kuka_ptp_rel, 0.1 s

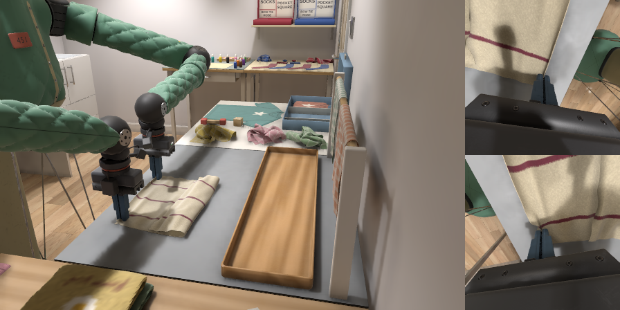R joints 83 66 -116 131 -115 68 -11, 509 -305 14, 0 0 -100, 99 -14 0, 2. L joints 70 24 -98 119 -115 84 1, 524 -72 14, 0 -1 -100, -99 11 0, 2. Torso joints 717. Base. Camera 875 -1063 494, -11 92 -38, 99 12 -1

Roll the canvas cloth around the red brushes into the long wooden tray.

R: PTP_REL {A1 0.27, A2 0.10, A3 0.25, A4 0.18, A5 0.39, A6 0.32, A7 -0.10}
R: GRIP(0.0)
L: PTP_REL {A1 0.28, A2 -0.01, A3 0.26, A4 0.12, A5 0.39, A6 0.22, A7 0.00}
L: GRIP(0.0)
